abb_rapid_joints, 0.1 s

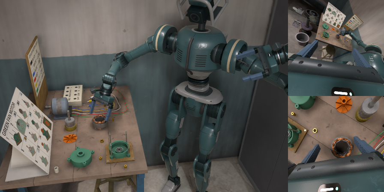R joints 29 54 -36 103 -136 72 32, 518 -334 90, 46 -1 -89, 1 -100 2, 110. L joints 14 75 37 107 -47 90 -2, 346 343 506, 39 -81 -43, -72 -56 40, 110. Torso joints 495. Base. Camera 1396 634 973, -69 -51 -51, -60 80 0
T_ROB_R: MoveAbsJ [28.7,53.8,-36.0,102.6,-136.0,71.9,32.2], vmax, fine, tool0;
T_ROB_R: g_MoveTo 109.6;
T_ROB_L: MoveAbsJ [13.7,74.9,37.1,106.8,-47.0,90.1,-2.1], vmax, fine, tool0;
T_ROB_L: g_MoveTo 110.0;
Set_torso [495.2];
Set_base [0.0,0.0,0.0];

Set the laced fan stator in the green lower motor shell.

T_ROB_R: MoveAbsJ [24.2,56.2,-34.6,103.4,-138.1,67.4,35.6], vmax, fine, tool0;
T_ROB_L: MoveAbsJ [13.7,74.8,37.1,106.9,-47.0,90.2,-2.0], vmax, fine, tool0;
Set_base [0.0,0.3,0.0];
